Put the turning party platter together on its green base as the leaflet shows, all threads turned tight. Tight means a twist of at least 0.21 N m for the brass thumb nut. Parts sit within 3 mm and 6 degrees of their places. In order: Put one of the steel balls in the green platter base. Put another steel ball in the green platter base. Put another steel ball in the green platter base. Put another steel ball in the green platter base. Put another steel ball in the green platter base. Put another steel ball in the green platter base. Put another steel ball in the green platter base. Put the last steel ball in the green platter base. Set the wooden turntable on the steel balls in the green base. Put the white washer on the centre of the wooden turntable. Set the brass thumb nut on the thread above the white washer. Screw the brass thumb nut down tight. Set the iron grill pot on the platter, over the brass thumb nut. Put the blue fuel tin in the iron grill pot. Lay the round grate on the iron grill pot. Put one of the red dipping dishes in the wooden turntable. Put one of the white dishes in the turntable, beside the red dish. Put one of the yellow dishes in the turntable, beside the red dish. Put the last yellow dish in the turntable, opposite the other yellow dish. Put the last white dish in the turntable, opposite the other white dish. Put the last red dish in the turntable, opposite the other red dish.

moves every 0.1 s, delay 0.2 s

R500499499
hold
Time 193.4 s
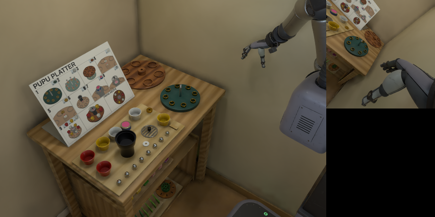C543 R598681517499600498428501570081t513490603i518589604m503590605r489590602e612588449

hold
R499500499
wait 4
Rr500499500
Ri501500500m501500500r500485501
Ri502500500r501459492
Rm502500500r502447467
Rr502462457
Rr502483465
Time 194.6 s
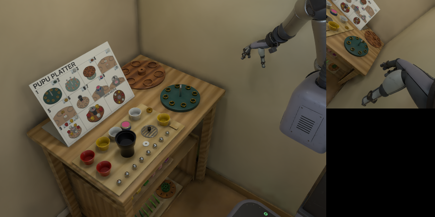C543 R598681517499600498428501570081t513490603i520589604m505590605r490540584e612588449

hold
Rr500499494
Rr500501496
B501505501
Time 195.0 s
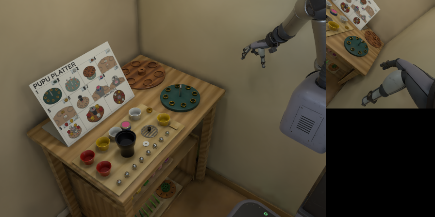C543 R598681517499600498428501570081t513489603i520589604m505590605r492533559e612588449

B504516504
B507529507
B510541510
B512550512
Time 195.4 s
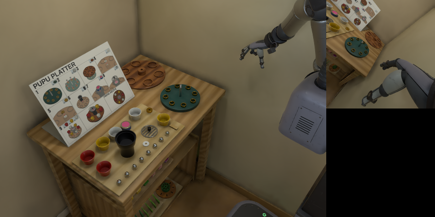C543 R593682514498600497427500569081t513489603i520589604m505590605r492534556e606588445

B514558514
B514562516
B515565516
B515564516
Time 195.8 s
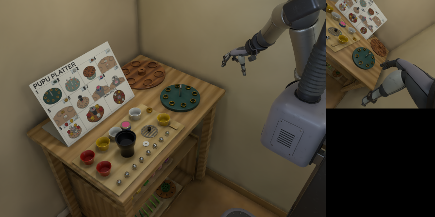C543 R567681498499600498425501566081t513489603i520589604m505590605r492534556e585588431

B514561515
B512554514
B511546511
B509536509
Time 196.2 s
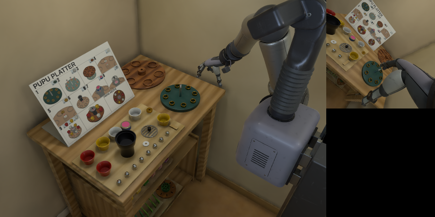C543 R541681481499600498422501562081t513489603i520589604m505590605r492534556e562588415

B506525506
B503512503
hold
hold
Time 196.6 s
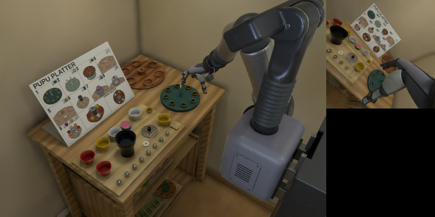C543 R529681472499600498421501561081t513489603i520589604m505590605r492534556e552588407

hold
hold
hold
hold
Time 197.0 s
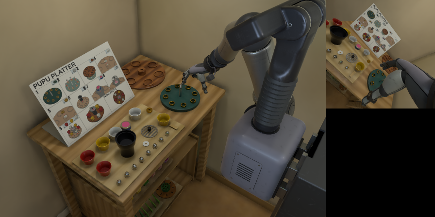C543 R531681473499600497421501561081t513489603i520589604m505590605r492534556e552588407

R499501499500499500500
R497503499500498500500
R493506498500496501500
R489510497501494501500e500500513
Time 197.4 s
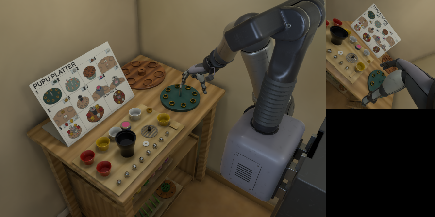C543 R530682473499600497420501560081t513489603i520589604m505590605r492534556e552588408

R485513496501491501500e500500518
R482517495502489502500e500501524
R479521494502487502500e499502528
R476524493503486503500e499504533
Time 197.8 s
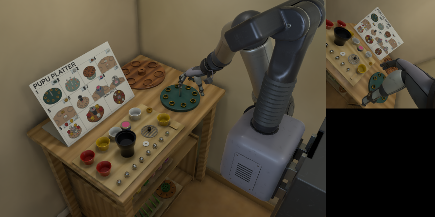C543 R525686472498600498415499552081t513489603i520589604m505590605r492534556e552588412

R474527491503486504500e500506537
R472529490504486505500e500508541
R470531488504486505500e501511545
R470532487505486505500e502515548
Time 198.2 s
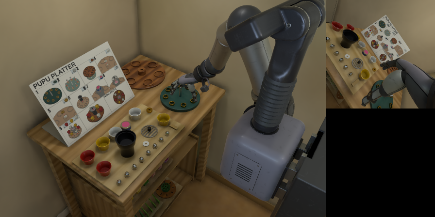C543 R518694470494600501409495540081t513489603i520589604m505590605r492534556e552590423

R470532486505487505500e503518550
R472532486506488504500e505522551
R473532486506490503500e506525552
R475531486506492502500e509529552
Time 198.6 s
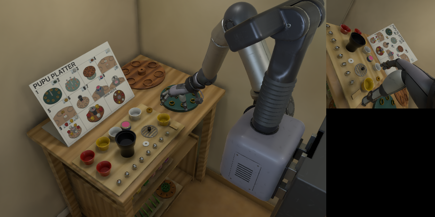C543 R509704466489599504404488527081t513489603i520589604m505590605r492534556e552594438

R478530487506494501500e511532551
R481528488505495500500e514535550
R485526489504496499500e517538547
R488524491503496497500e520540545
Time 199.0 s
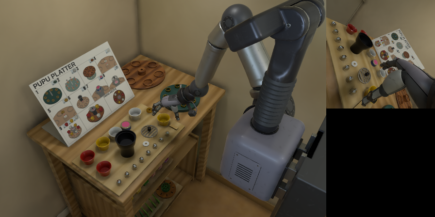C543 R502713463487599509403485518081t513489603i520589604m505590605r492534556e555604454

R491523492502497495500e522542541
R494520494501497494500e526542538
R497518496500497493500e528543534
R500516498499496493500e529542529
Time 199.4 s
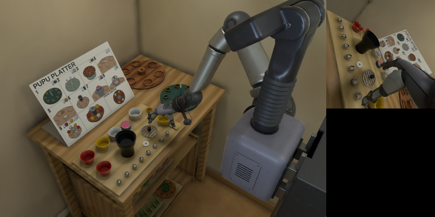C543 R498721460491599511402489515081t513489603i520589604m505590605r492534556e561616467

R503514500498496494500e531540525
R504511502497496495500e533538521
R506509504496496495500e533536517
R506507506496496496500e531533513
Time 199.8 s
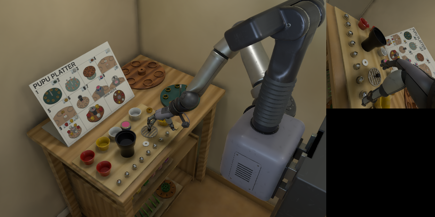C543 R499726460497600508401497511081t513489603i520589604m505590605r492534556e570628475

R507506507496495497500e531530510
R508504508496496498500e529526507
R508503508496496499500e528523505
R508501509497497500500e526520503
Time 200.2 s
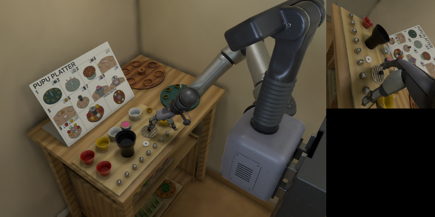C543 R501728462500600504400500508081t513489603i520589604m505590605r492534556e580638479

R507501509498497500500e523516502
R507500508498498500500e520512501
R505500507498498500500e514511500
R504499505
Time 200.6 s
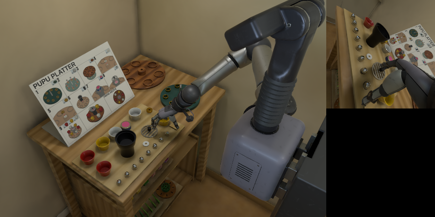C543 R503728465501600501400501504081t513489603i520589604m505590605r492534556e587644479

R502500503
hold
hold
hold
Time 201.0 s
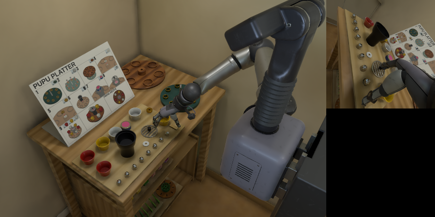C543 R504729466500600500400500503081t513489603i520589604m505590605r492534556e589645479

hold
hold
R500499499
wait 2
R501500498t500507501i500490501m500493500
R500501498t500512501i500485501m500488500
R500502498t500512501i500487500m500488500
R500503499t500512500i500489500m500488500
R500504499t500512500i500488500m500488500
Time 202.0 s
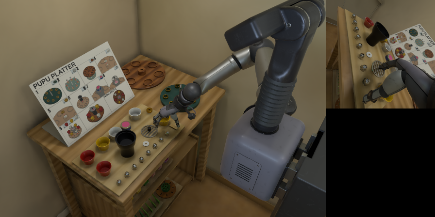C543 R504729466501600500400501503065t513500605i520575605m505579605r492534556e589645479

R500504499t500513500i500488500m500488500
R500505499t500512500i500495500m500488500
R500505499t500504500i500496500m500495500
R500505499t500503500m500496500
